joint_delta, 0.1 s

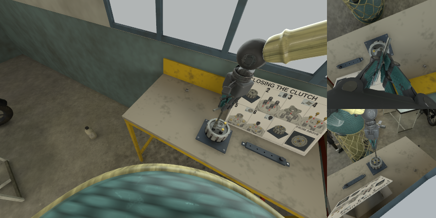R joints 147 38 32 130 -63 -55 120, 553 -192 279, 1 0 -100, 85 52 1, 8. Torso joints 735. Base. Camera 126 11 728, 63 10 -77, 15 -99 0

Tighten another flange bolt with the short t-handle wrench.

R527461460501534540739493 B500500500
